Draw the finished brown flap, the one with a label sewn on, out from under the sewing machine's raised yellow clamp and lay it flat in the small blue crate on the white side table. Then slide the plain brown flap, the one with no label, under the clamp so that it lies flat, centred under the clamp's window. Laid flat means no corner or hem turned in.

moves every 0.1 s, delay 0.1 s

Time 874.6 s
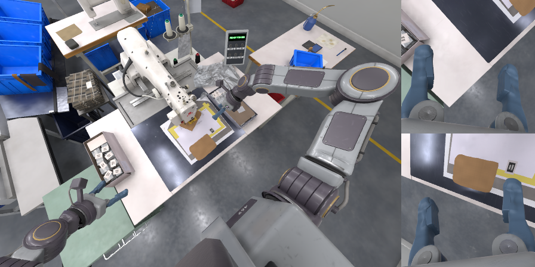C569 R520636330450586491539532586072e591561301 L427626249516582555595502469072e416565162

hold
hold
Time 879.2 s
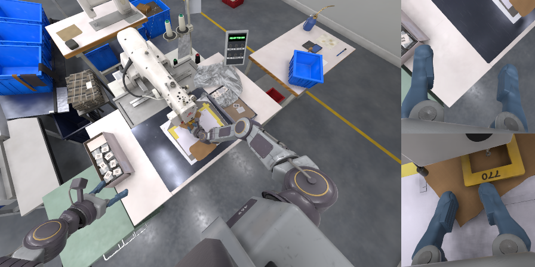C569 R485703343450557565579500561023e547620301 L427626249516582555595502469072e416565162

R502502499499500500490
R501502499500500500491
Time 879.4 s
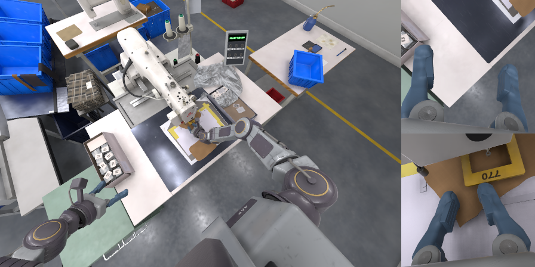C569 R485703343450557565579500561019e547620301 L427626249516582555595502469072e416565162

R501502499500500500493
hold
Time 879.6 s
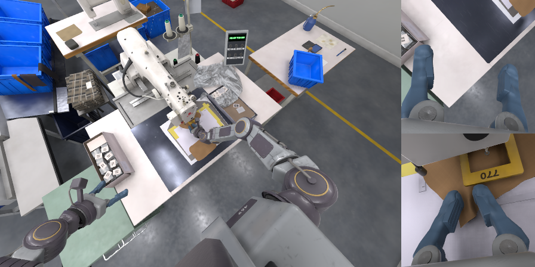C569 R486703343450557565579500561010e547620301 L427626249516582555595502469072e416565162

hold
hold
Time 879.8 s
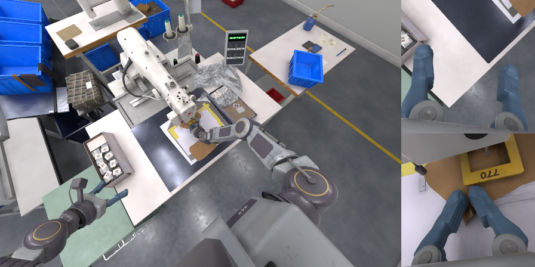C569 R486703343450557565579500561003e547620301 L427626249516582555595502469072e416565162

R500502499500500499495
hold
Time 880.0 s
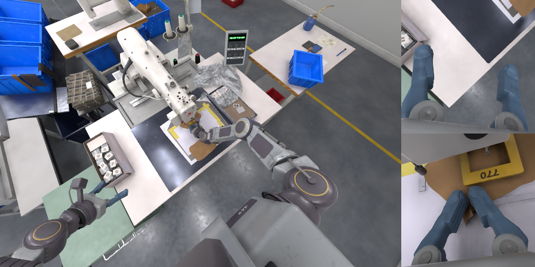C569 R486703343450557565579500561003e547620301 L427626249516582555595502469072e416565162

hold
hold
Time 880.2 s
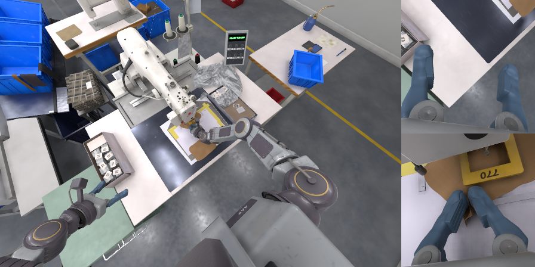C569 R486703343450557565579500561002e547620301 L427626249516582555595502469072e416565162

hold
hold
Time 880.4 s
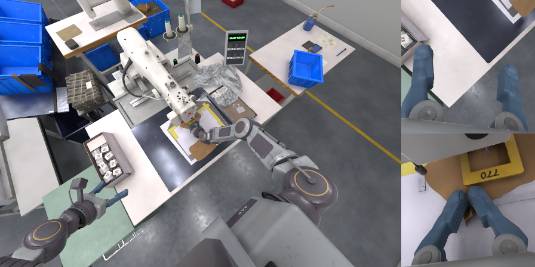C569 R485703343450557565579500561002e547620301 L427626249516582555595502469072e416565162

R503498494
R507494489
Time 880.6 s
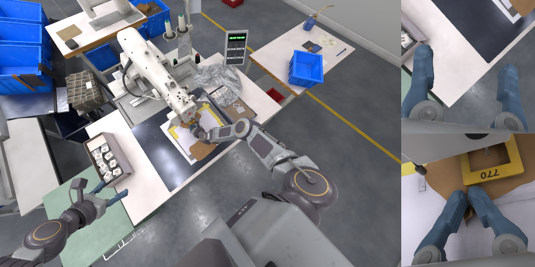C569 R485703343450557565579500561002e547620301 L427626249516582555595502469072e416565162

R512491479
R515489472
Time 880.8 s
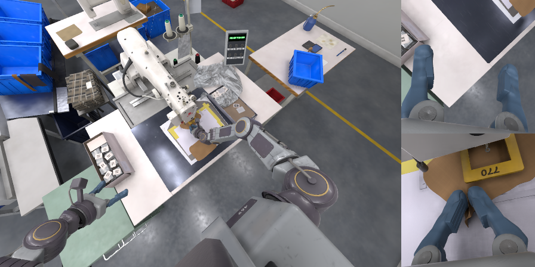C569 R486703342450557565579500561002e548619302 L427626249516582555595502469072e416565162

R515485467
R515479466499500500500
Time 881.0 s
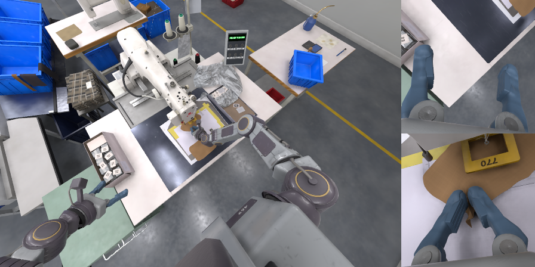C569 R488701338450557565579500561002e550617303 L427626249516582555595502469072e416565162

R512465470e515472515
R510453474
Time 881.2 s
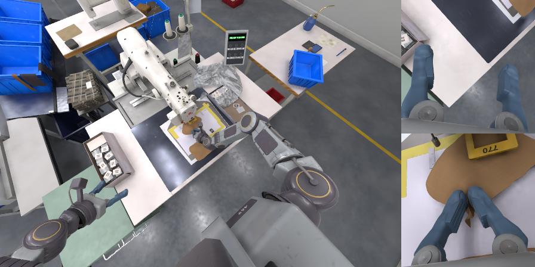C569 R491698332450557565579500561002e553615305 L427626249516582555595502469072e416565162

R510443479499501499500
R513440484498502499500
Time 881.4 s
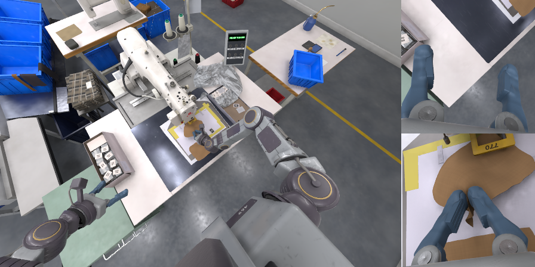C569 R493692327450558564579500561002e556610308 L427626249516582555595502469072e416565162

R521440492498503499500
R529444501497504498500
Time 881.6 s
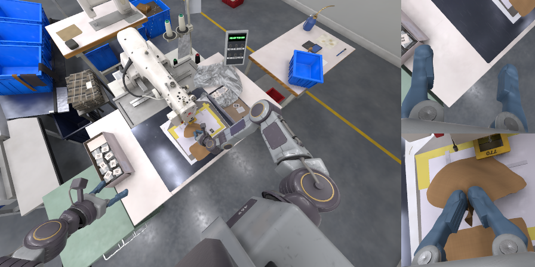C569 R494682324451559564580500561002e560604310 L427626249516582555595502469072e416565162

R538455512497502498500
R545468522497500498500
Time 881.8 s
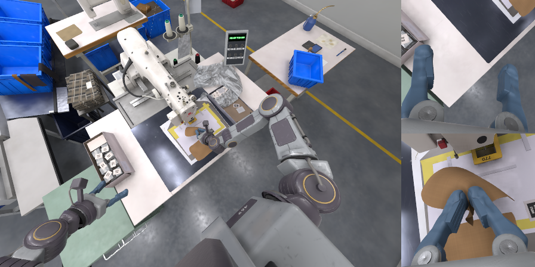C569 R499673324453560564581500559002e568598311 L427626249516582555595502469072e416565162

R550480531498496498500
R553488536498494497500
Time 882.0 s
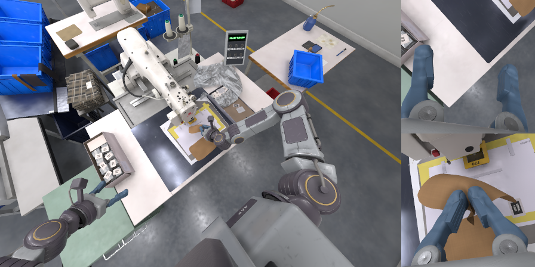C569 R505667326454562563581500559002e578594311 L427626249516582555595502469072e416565162

R555492538497493498500
R556495539497492498500
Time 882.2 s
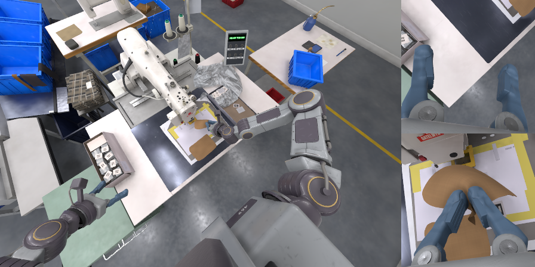C569 R513665332453564561579500561002e588590308 L427626249516582555595502469072e416565162

R554495537497492498500
R551496535497492498500
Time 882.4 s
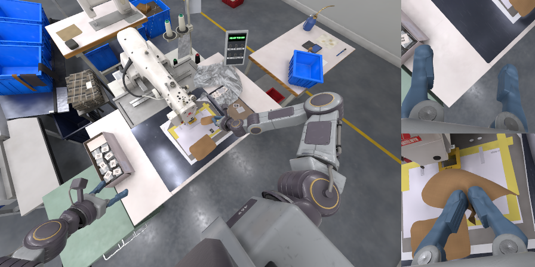C569 R522664338451565558577500564002e598589303 L427626249516582555595502469072e416565162

R542496529498494498500
R532497522498496498500
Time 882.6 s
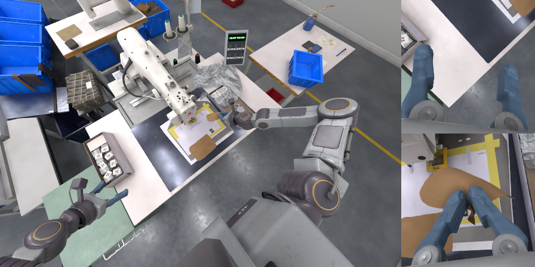C569 R531663344449567555573500568002e605589298 L427626249516582555595502469072e416565162

R520498513499498499500
hold
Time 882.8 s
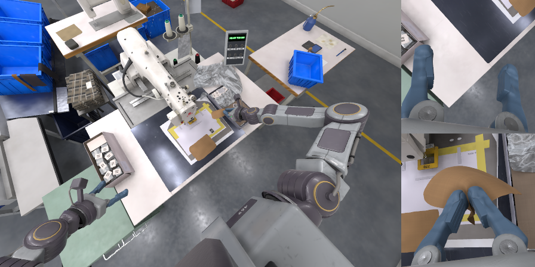C569 R537662348448568552571500570002e608589295 L427626249516582555595502469072e416565162

hold
hold
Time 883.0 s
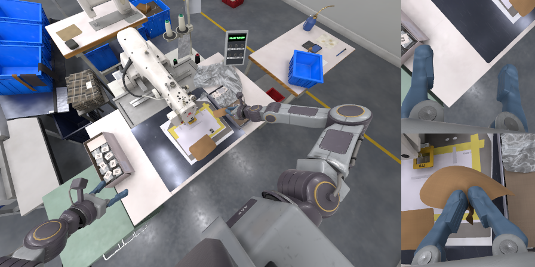C569 R539662349448568552571500571002e609589294 L427626249516582555595502469072e416565162

hold
hold
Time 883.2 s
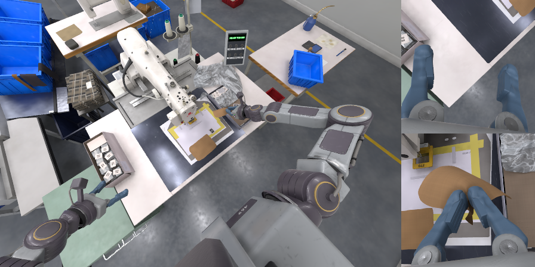C569 R539662350448568552571500571002e609589294 L427626249516582555595502469072e416565162

hold
hold
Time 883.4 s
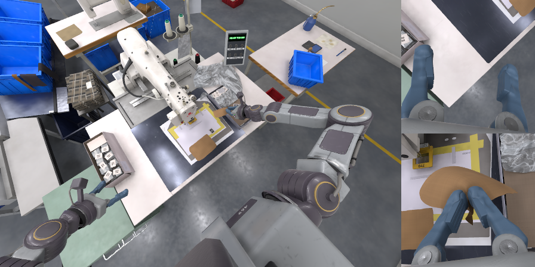C569 R539662350448568552571500571002e609589294 L427626249516582555595502469072e416565162

hold
hold
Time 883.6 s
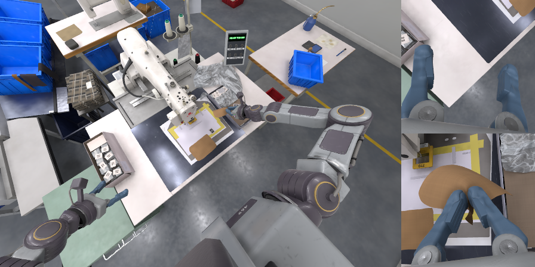C569 R539662350448568552571500571002e609589294 L427626249516582555595502469072e416565162

hold
hold
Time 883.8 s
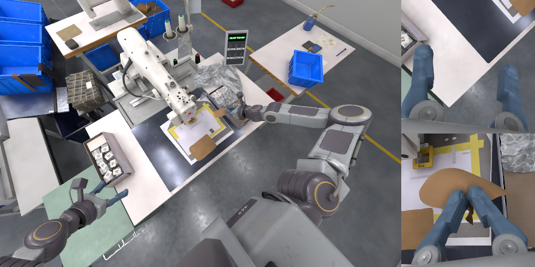C569 R539662350448568552571500571002e609589294 L427626249516582555595502469072e416565162

hold
R500500500500499500500
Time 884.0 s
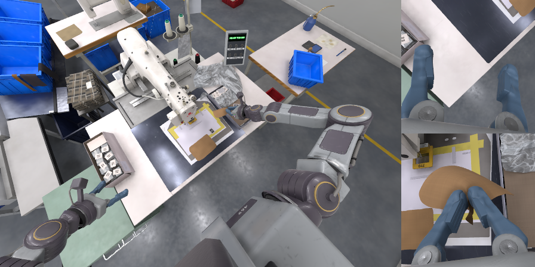C569 R539662350448568552571500571002e609589294 L427626249516582555595502469072e416565162

hold
hold
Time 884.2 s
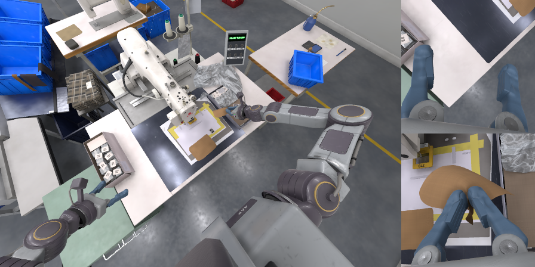C569 R539662349448568552571500571002e609589294 L427626249516582555595502469072e416565162

B500497500
B500492500
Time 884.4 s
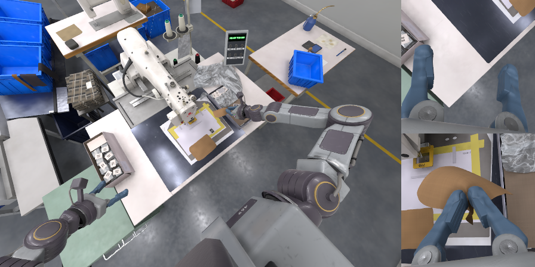C569 R539662350448568551570500571002e609589294 L427626249516582555595502469072e416565162

B499486500
B498481500
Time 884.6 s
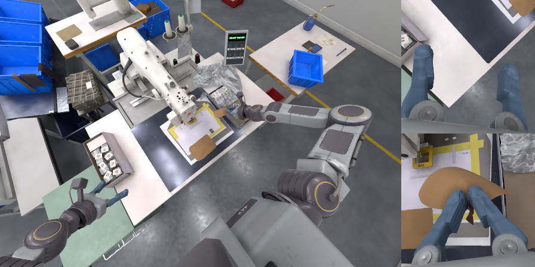C569 R539662349448568551570500571002e610589294 L427626249516582555595502469072e416565162

B498475500
B498469500
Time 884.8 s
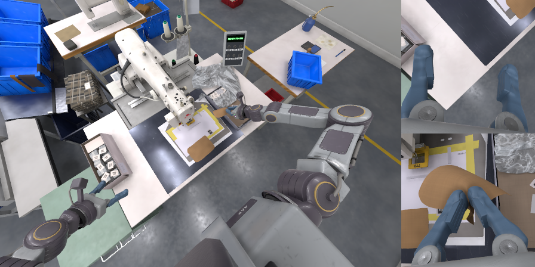C569 R539662349448568551570500571002e610589294 L427626249516582555595502469072e416565162

B498463500
B497459500
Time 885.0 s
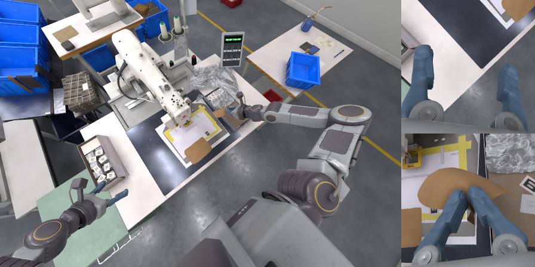C569 R539662350448568551570500571002e611589295 L427626249516582555595502469072e418565163

B497454500
B496449500
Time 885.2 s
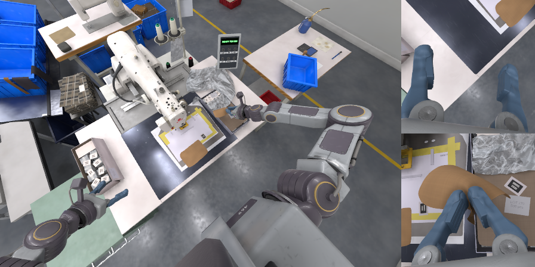C569 R539662349448568551570500571002e609589294 L427626249516582555595502469072e416565162

B496444500
B496440500
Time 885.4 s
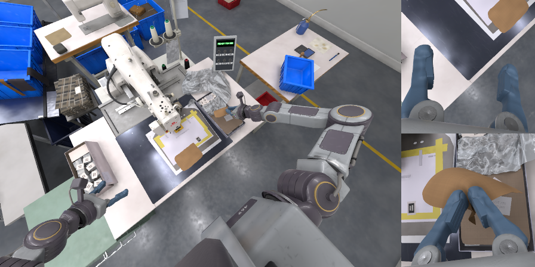C569 R539662349448568551570500571002e610589294 L427626249516582555595502469072e416565162

B496437500
B495434500
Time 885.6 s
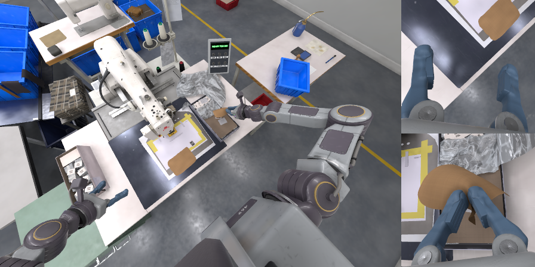C569 R539662349448568551570500571002e609589294 L427626249516582555595502469072e416565162

B495431500
B495428500
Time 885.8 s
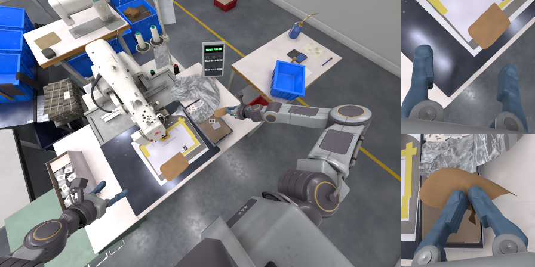C569 R539662349448568551570500571002e613589296 L427626249516582555595502469072e419565164

B495426500
B494424500
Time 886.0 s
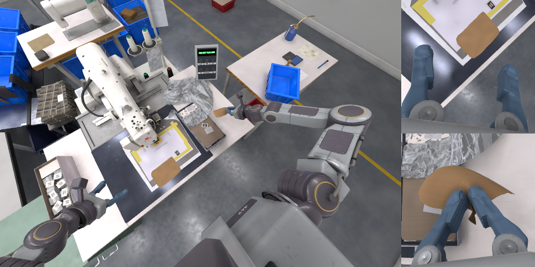C569 R539662349448568551570500571002e609589294 L427626249516582555595502469072e416565162

B494423500
B494423500
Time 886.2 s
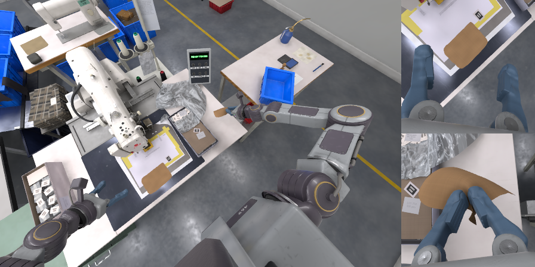C569 R539662350448568551570500571002e609589294 L427626249516582555595502469072e416565162

B495423500
B495423500
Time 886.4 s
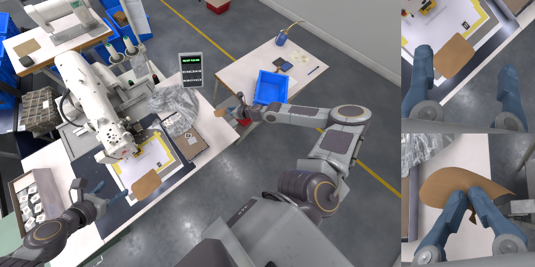C569 R539662350448568551570500571002e613589296 L427626249516582555595502469072e419565164

B495423500
B494424500
